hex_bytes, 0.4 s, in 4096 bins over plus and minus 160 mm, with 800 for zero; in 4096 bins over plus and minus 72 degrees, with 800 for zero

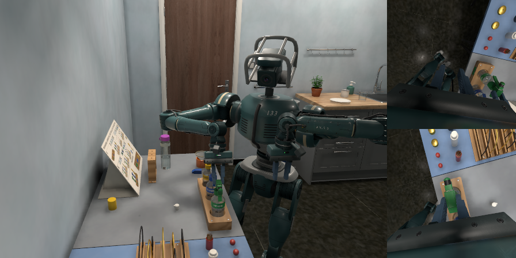R 103 570 994, 2 94 -35, -100 -1 -9, 22. L 326 504 918, 0 100 0, -99 0 -10, 32. Base. Camera 753, 0 33 94, 100 -1 0

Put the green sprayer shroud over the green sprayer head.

8018008007FD7FA7FFA5C800800800800800800B68800800800
